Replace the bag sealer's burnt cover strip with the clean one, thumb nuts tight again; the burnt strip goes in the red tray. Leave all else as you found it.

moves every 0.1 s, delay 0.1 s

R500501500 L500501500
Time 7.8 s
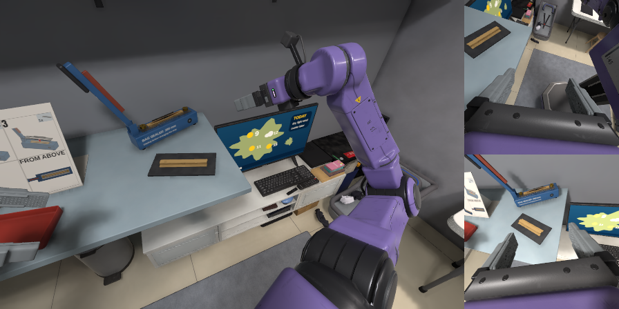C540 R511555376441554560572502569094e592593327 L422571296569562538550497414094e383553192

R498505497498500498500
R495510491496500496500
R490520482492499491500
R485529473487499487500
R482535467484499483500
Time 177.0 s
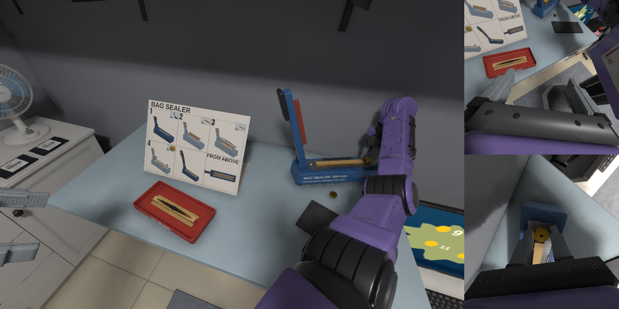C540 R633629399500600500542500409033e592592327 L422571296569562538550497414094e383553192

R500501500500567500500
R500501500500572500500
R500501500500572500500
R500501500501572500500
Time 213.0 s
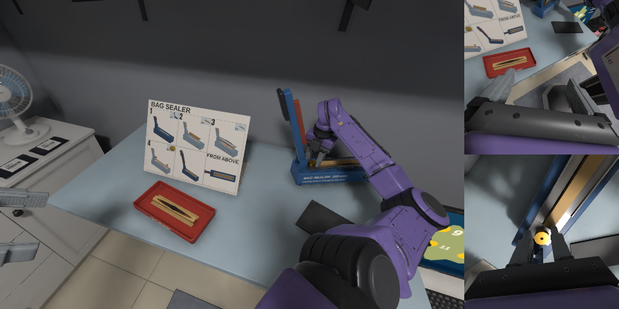C540 R576629395500600500576500435033e599595317 L422571296569562538550497414094e383553192

hold
hold
R500501499500524500483
R501502498500547500500e498505500
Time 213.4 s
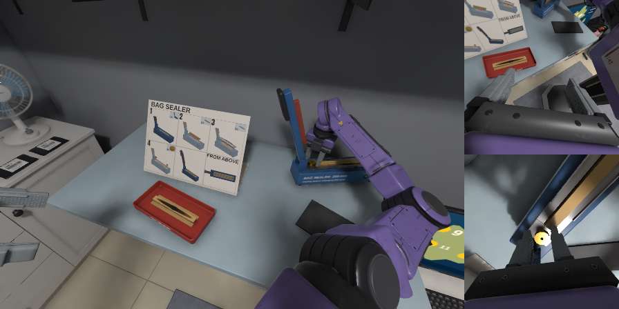C540 R576629395500600500580500440033e599594317 L422571296569562538550497414094e383553192

R501502497500565500500
R501502497500569500500
R501502496500570500500
R500502496500571500500
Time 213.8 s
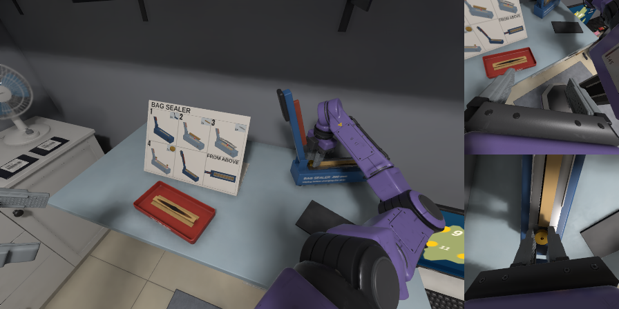C540 R577629395500600500530500404024e598598317 L422571296569562538550497414094e383553192

R499502496500571500490
R499502496500567500500
R499502497501547500500
R499502498501521500510
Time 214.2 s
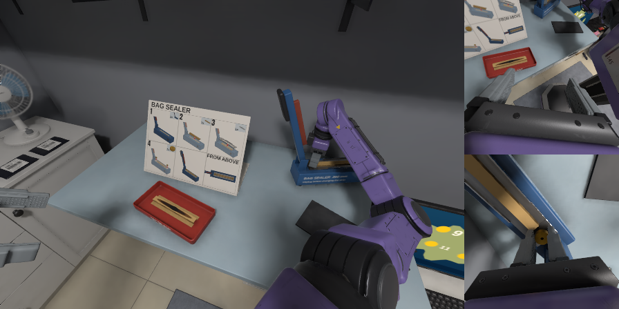C540 R577629394501600499449500414024e596603317 L422571296569562538550497414094e383553192

R500502499500484500509
R501501501500455500500
R502501503500436500500
R501501504500431500500e509480500
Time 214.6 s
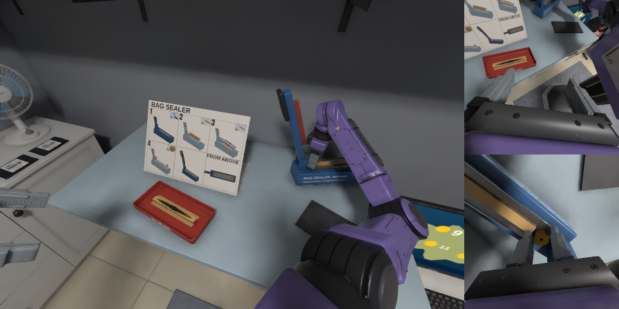C540 R577629394501600500449500414033e595603317 L422571296569562538550497414094e383553193

R500501504499430500500
R499500503499430500500
R498500503500430500500
R498501503500434500500
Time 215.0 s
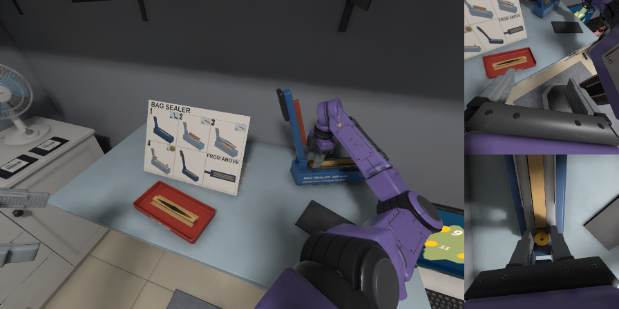C540 R577629395501600499530499405033e598597317 L422571296569562538550497414094e383553192

R498501502500453500500
R499501501500480500483
R501501499501516500500
R502501498501545500500
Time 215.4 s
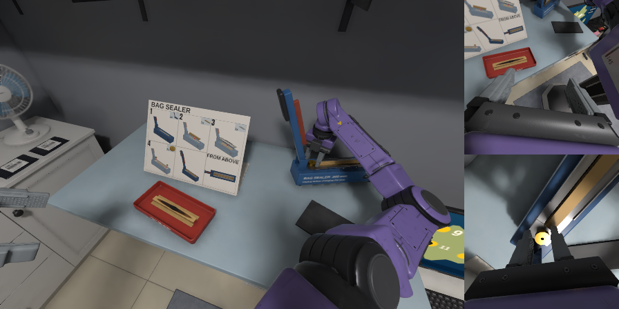C540 R576629396501600500579499439033e599594317 L422571296569562538550497414094e383553192

R502501497501563500500
R501501496500569501500e496511500
R500501496500570501500
R500501496500570501500
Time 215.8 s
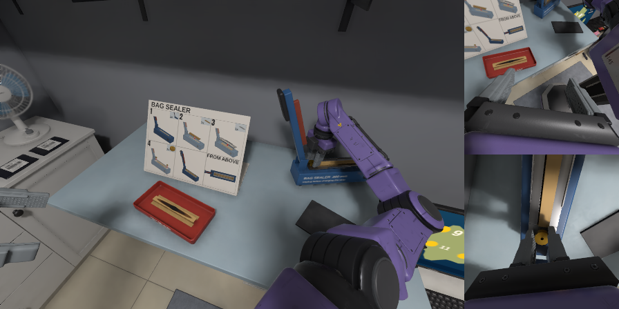C540 R577629395501600500529500404025e598598316 L422571296569562538550497414094e383553192

R499501496500570500500
R498501496500567500500
R498501497500547500500
R499501498500521500510
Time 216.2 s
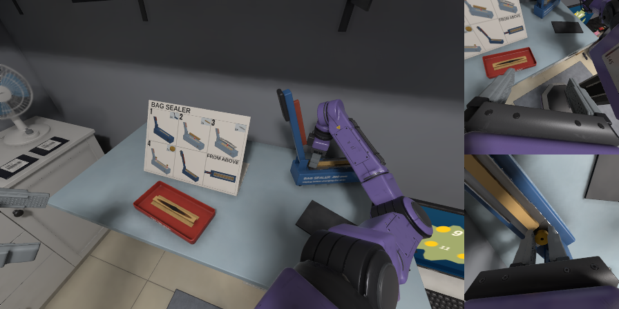C540 R577630394500600500449500414025e596603317 L422571296569562538550497414094e383553192

R500501500500484500509
R501501501500455500500
R501501503500436500500
R501501503499430500500
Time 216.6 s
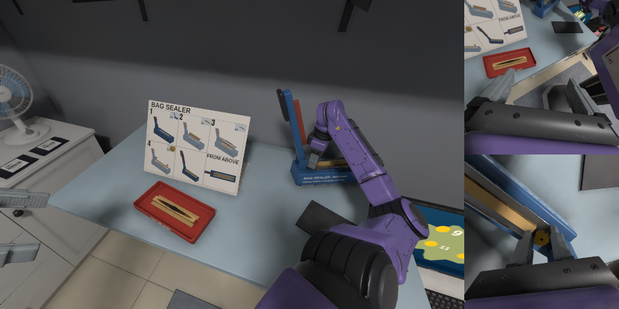C540 R577630394500600500449500414034e596603317 L422571296569562538550497414094e383553192

R500500504500430500500
R499501503499430500500e508479500
R498500503500430500500
R498501503500434500500
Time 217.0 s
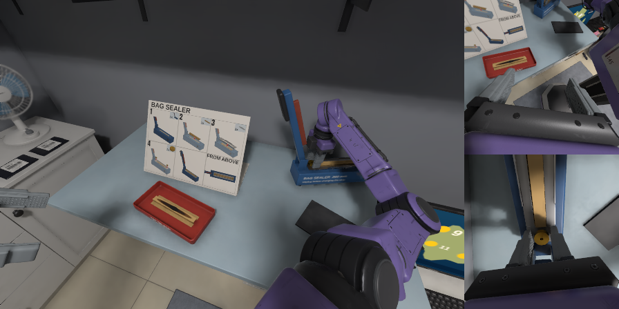C540 R577629395500600500530500405034e598598317 L422571296569562538550497414094e383553192

R498500502500454500500
R500501501500480500483
R501501499500516500500
R501501498501545501500
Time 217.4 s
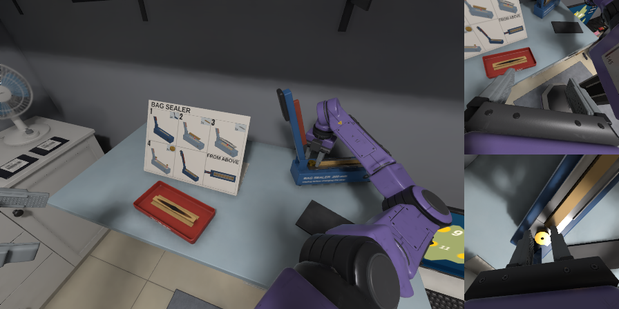C540 R576629395501600500579499439025e599593317 L422571296569562538550497414094e383553192

R502501497501563500500
R501501497501569500500
R501501496500570500490
R500501496500570501500
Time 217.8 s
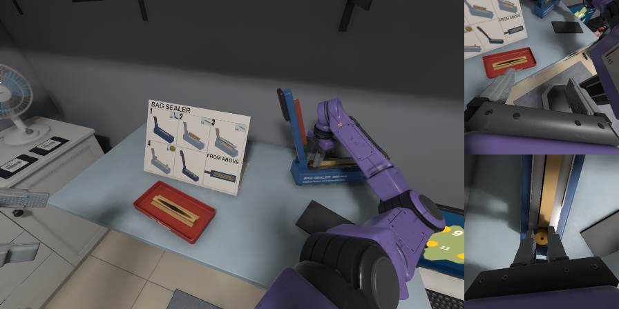C540 R577629395501600500529500404024e598597316 L422571296569562538550497414094e383553192

R499501496501570501500e495513500
R498501496501566500500
R499501497501547500500
R499501498500521500510
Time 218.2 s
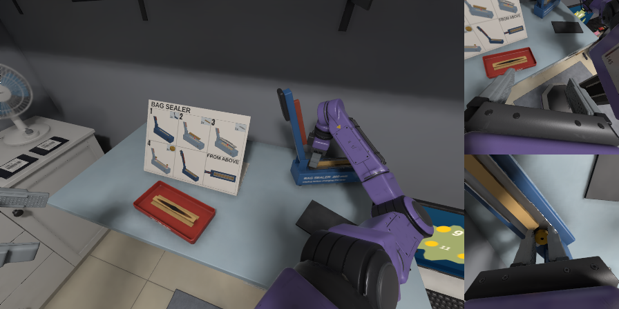C540 R577629394500600500449500414024e596602317 L422571296569562538550497414094e383553192

R500501499500484500509
R501501501500455500500
R502501503500437500500
R501501504500431500500
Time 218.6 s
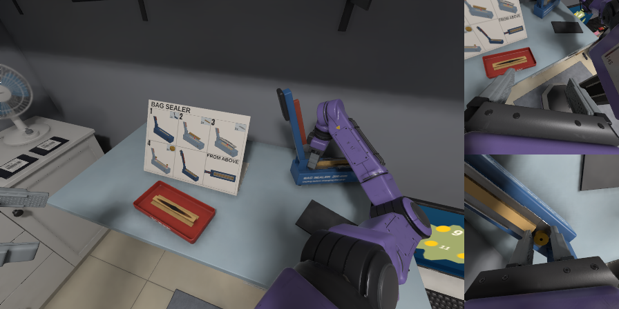C540 R577629394500600500450500414033e596602317 L422570296569562538550497414094e383553193

R500501504499430500500
R499500503500430500500
R498500503500430500500
R498501503500434500500
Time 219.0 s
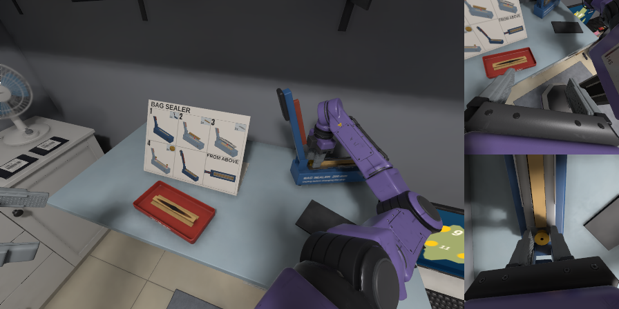C540 R577629395500600500530500404033e598597317 L422571296569562538550497414094e383553192

R498501502500453500500
R499501501500475500500
R500501500e502494499
hold
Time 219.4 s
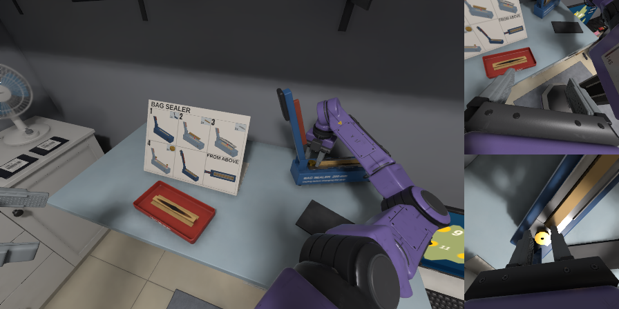C540 R576629395500600500579500439033e599594317 L422571296569562538550497414094e383553192

hold
hold
R501501499500524500483
R502502498500547500500
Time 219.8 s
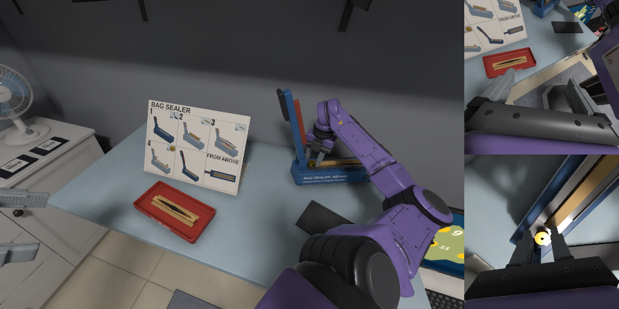C540 R576629396500600500580500440033e599593317 L422571296569562538550497414094e383553192

R502502497501566500500
R501502497501570500500
R501502496501570500500
R500502496500570501500
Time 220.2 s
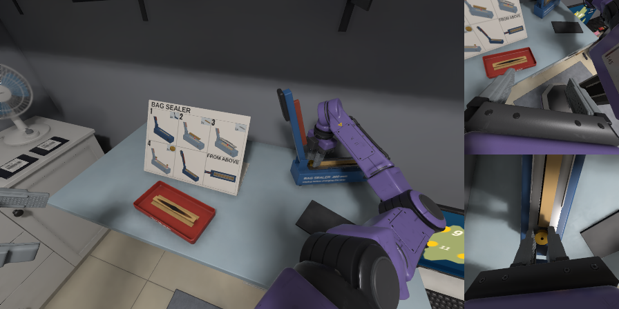C540 R577629395501600500529500404024e598597317 L422571296569562538550497414094e383553192

R499501496500570501500
R499501496500567501500
R499501497500547500500
R499501498500521500510
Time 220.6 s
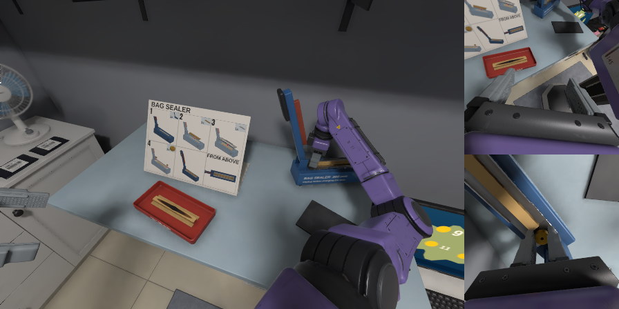C540 R577629394501600500449500414024e596603317 L422571296569562538550497414094e383553192

R500501499500484500509e504493499
R501501501500455500500
R501501503500437500500
R501501504500431500500
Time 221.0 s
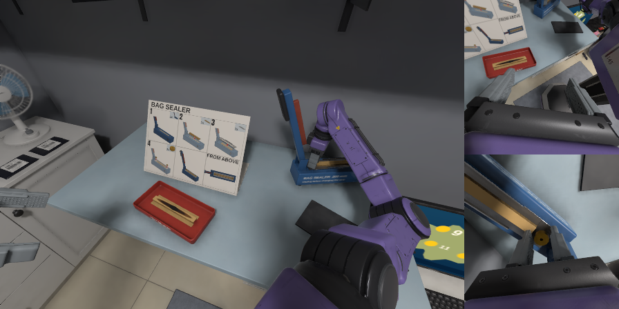C540 R577629394501600500450500414033e596603317 L422571296569562538550497414094e383553193

R500501504500430500500
R500501504500430500500
R499501503500430500500
R498501502500434500500
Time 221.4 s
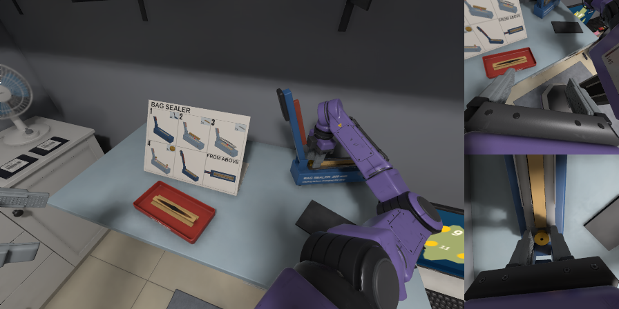C540 R577629395501600500530500405033e598598317 L422571296569562538550497414094e383553192

R498501502500453500500e504487500
R499501501500479500483
R501501500500516500500
R502501498500545500500
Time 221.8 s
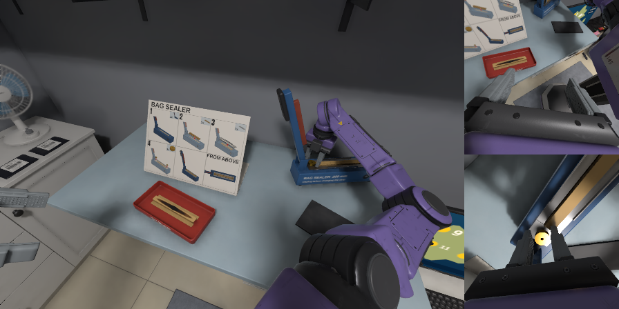C540 R576629396500600500579500439028e599593317 L422571296569562538550497414094e383553192

R502501497501564500500
R501501497501570500500
R501501496501571500500
R500501496500568501500
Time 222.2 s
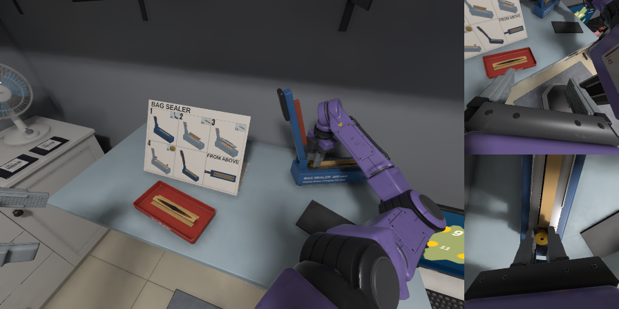C540 R577629395501600500529500404025e598597316 L422571296569562538550497414094e383553192

R500501497500555501500
R499501497500540501500
R500500500500493500500
hold
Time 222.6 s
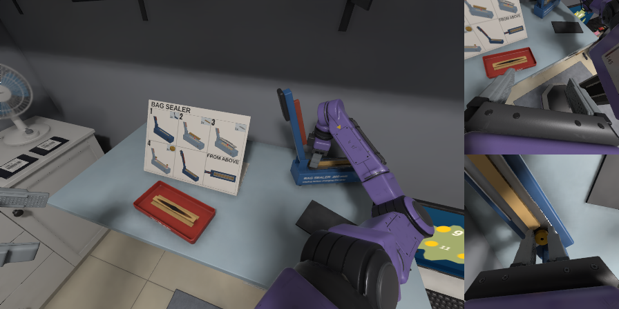C540 R577629394500600500462500407025e596602317 L422571296569562538550497414094e383553192

hold
hold
hold
R500501499500499500510
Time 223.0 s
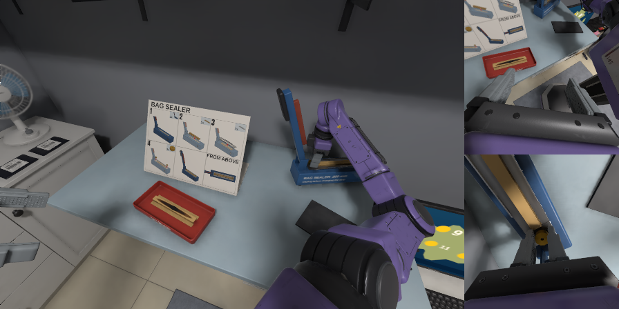C540 R577629394500600500477500403024e597601317 L422571296569562538550497414094e383553192

R500501499500499500509
hold
R500501500
R500499500
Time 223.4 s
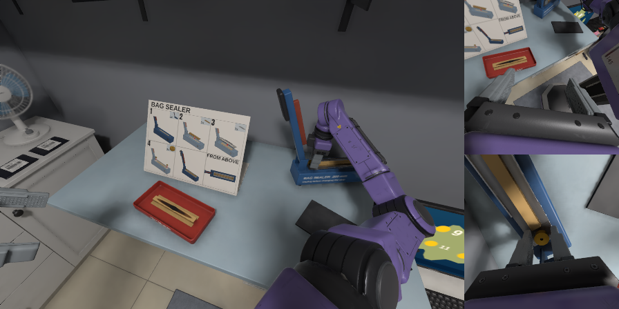C540 R577629394500600500477500403033e597601317 L422571296569562538550497414094e383553193

R501490500
R503480500500499500500
R511474501500496500500
R522476502500492500500
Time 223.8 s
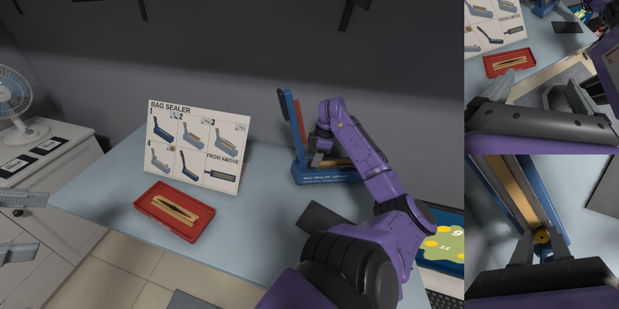C540 R577626394500600500478500402033e597600317 L422571296569562538550497414094e383553192

R540487504500486500500
R556498505500481499507
R570507506500476499500
R577510507500473499500
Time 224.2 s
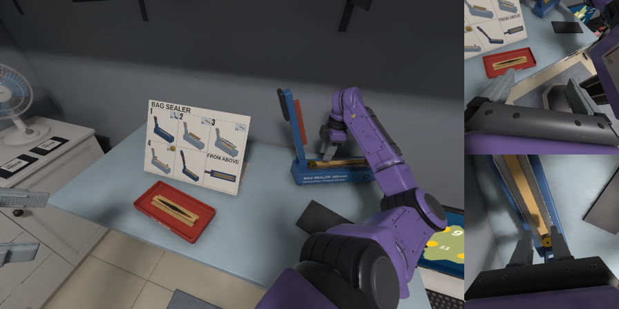C540 R589620395500600500492500400041e599595317 L422571296569562538550497414094e383553192

R579511507500473500500
R577511507500474500500
R567510505501477499500e493488517
R556508504501480499500e490488520
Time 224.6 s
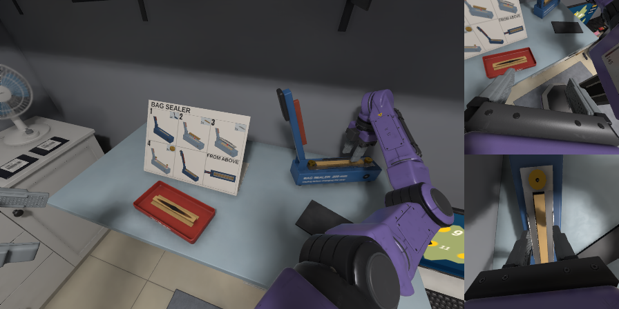C540 R615623398499600500523500403040e599590318 L422571296569562538550497414094e383553192

R541506503501485499500
R528504502500490499500
R515503502500495498500
R507502501
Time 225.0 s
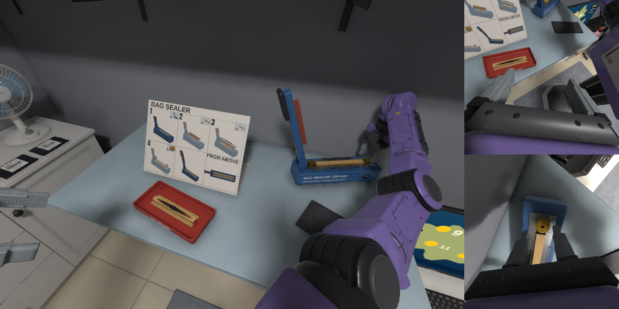C540 R631625399499600500542501409040e596586324 L422571296569562538551497414094e383553192

hold
hold
hold
hold
R500503500
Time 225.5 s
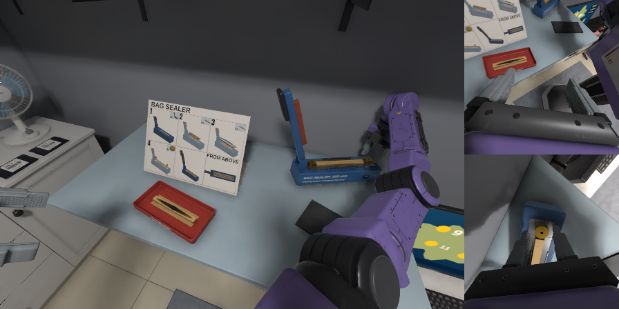C540 R633626399500600500544500410040e595585325 L422571296569562538550497414094e383553192

R499505500
R499507500500501500500
R500508500
R500508500
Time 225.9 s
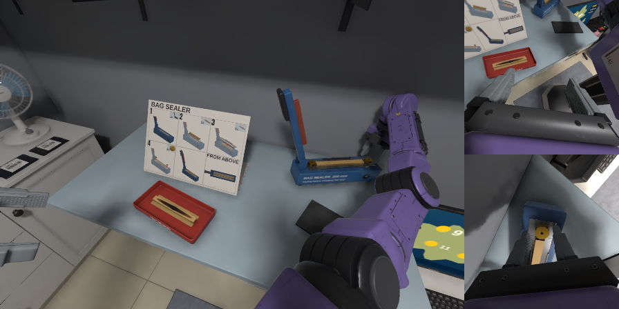C540 R633627399500600500543500410040e595586325 L422571296569562538550497414094e383553192

R500508500
hold
hold
hold
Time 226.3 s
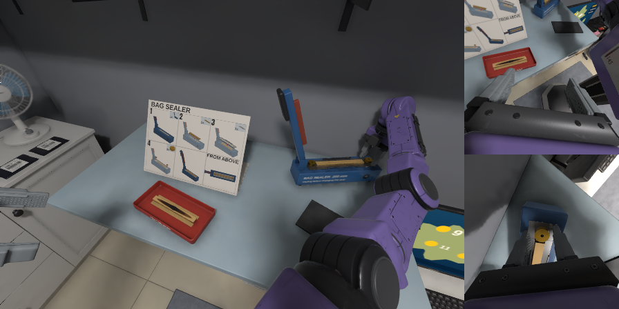C540 R633629399500600500543500410040e595587325 L422571296569562538550497414094e383553192

hold
R501502499501522500476
R501502498501544500500
R501502499501562500500
R500501500500566500500
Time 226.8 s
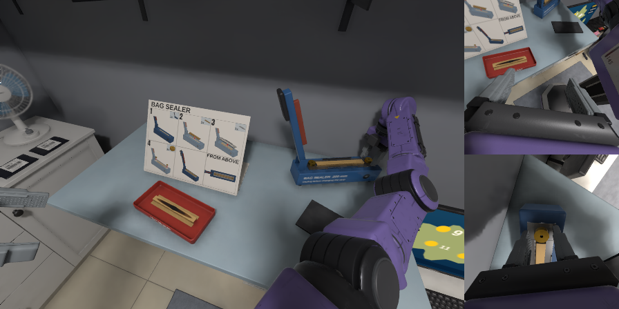C540 R633629399500600501523501403040e595588324 L422571296569562538550497414094e383553192

R500501500500566500500
R499501500500566500500
R500501500500566500500
R500501500500567500500e497499503
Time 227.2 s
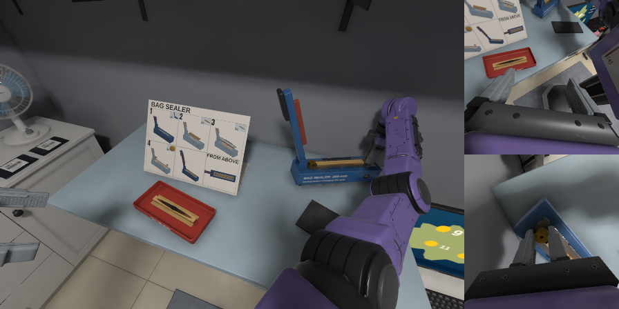C540 R633629399501600500447500415026e594590326 L422571296569562538550497414094e383553192

R500501500501567500500
R500501500501564500500
R500501500501552500500
R500501500500538500500
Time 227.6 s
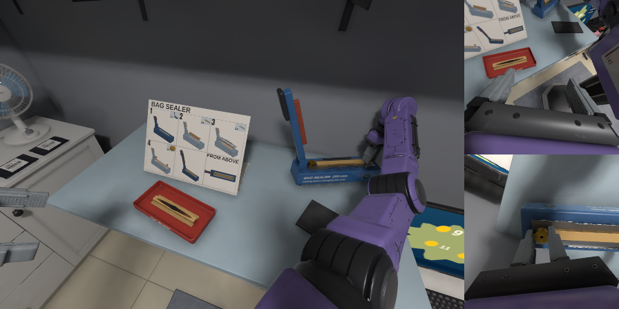C540 R633629399500600500403500478026e593590327 L422570296569562538550497414094e383553192

R500501500500527500500
R500501500500523500500
R500501500500522500500
R501501500500522500500
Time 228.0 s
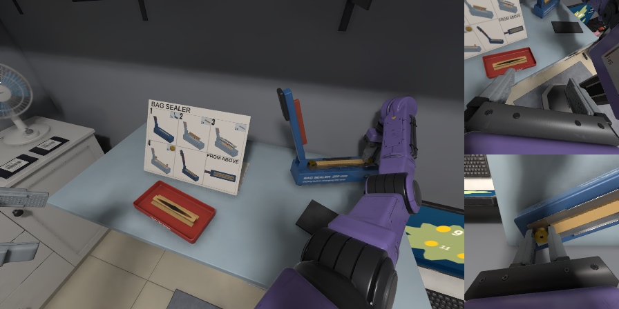C540 R633629399500600500401500517026e592591327 L422570296569562538550497414094e383553192

R501501500500523500500
R501501500500523500500
R500501500500495500500
hold
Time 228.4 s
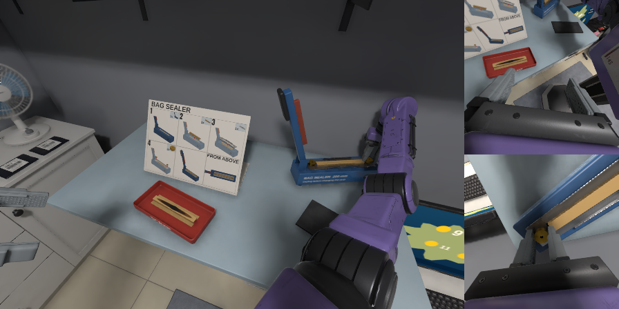C540 R633629399500600499409500542026e592591328 L422570296569562538550497414094e383553192

hold
hold
hold
R500501500500504500500
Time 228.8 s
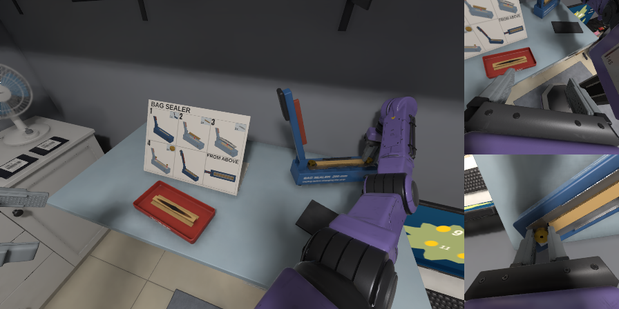C540 R633629399500600499405500532025e592592328 L422570296569562538550497414094e383553192

R500501500500508500500
R500501500500512500500
R500501500500512500500
R500501500500498500500
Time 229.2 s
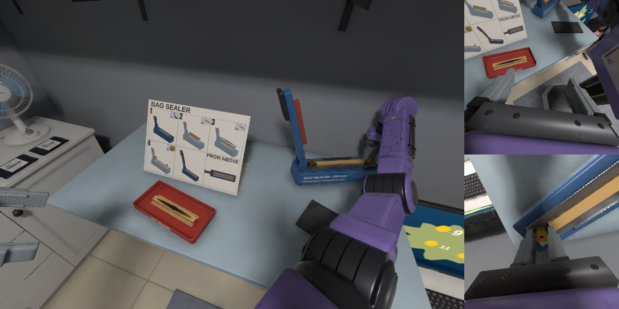C540 R633629399500600499408500540025e591592328 L422570296569562538550497414094e383553192

hold
hold
hold
hold
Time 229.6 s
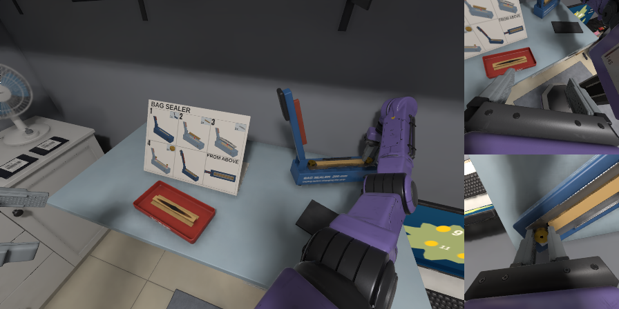C540 R633629399500600499407500537024e591592328 L422570296569562538550497414094e383553192

R500501500500499500510
R500501500500499500509
hold
hold
R500498500
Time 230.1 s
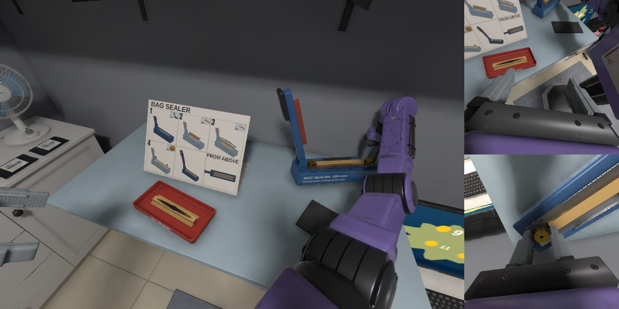C540 R633629399500600499407500536033e591592328 L422570296569562538550497414094e383553192

R500488500
R500477499501500499504
R501466496504500497500
R503459491508500493512
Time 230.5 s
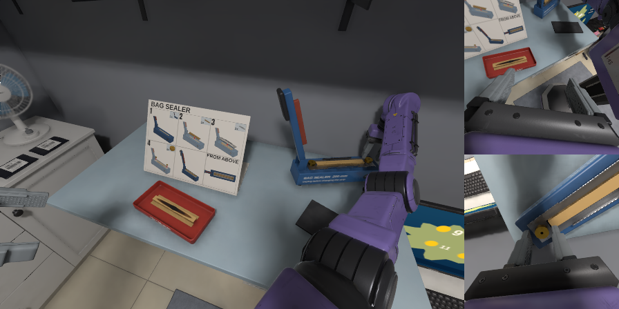C540 R633624399500600500407500536037e592590328 L422570296569562538550497414094e383553192

R506455483515500488500
R509453477520500485511
R510457474521500484500
R509462476518500485500e508524470
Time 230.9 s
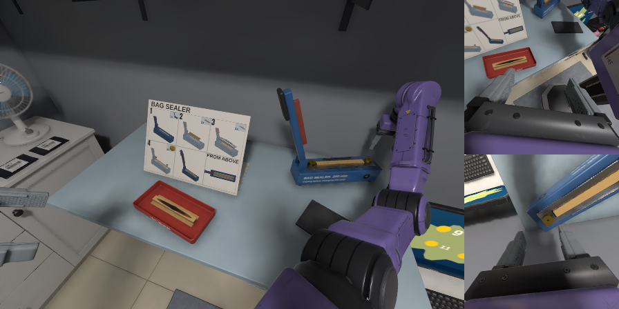C540 R635609393514597518407506536061e596598320 L422570296569562538550497414094e383553192

R506473482513500489500
R504482489509500492500
R502492494
hold
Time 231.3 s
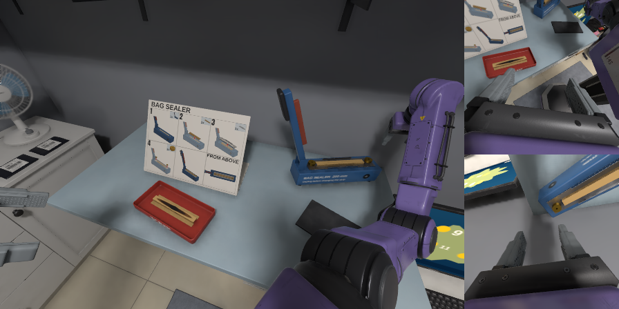C540 R637599388526590534408512538061e598605311 L422571296569562538550497414094e383553193

hold
R500501500
hold
hold
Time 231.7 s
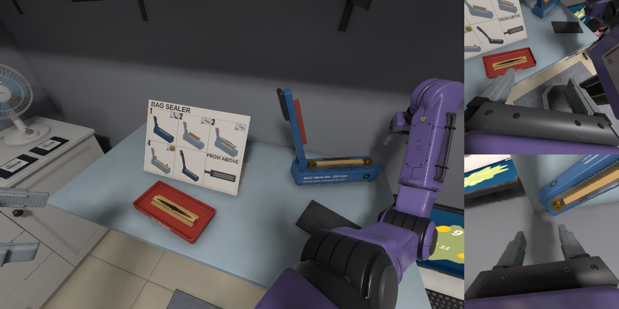C540 R637599387527590534408513538061e598606311 L422571296569562538550497414094e383553192

hold
hold
hold
hold
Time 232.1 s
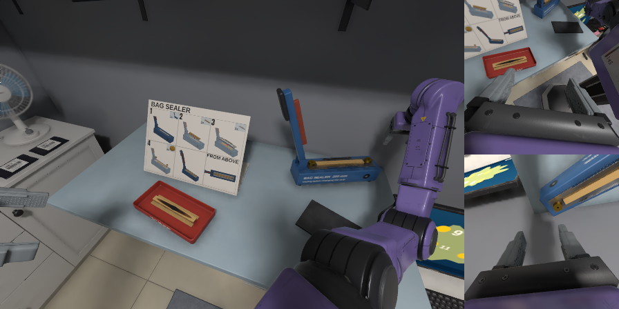C540 R637598387527590534408513538061e598606311 L422570296569562538550497414094e383553192

done
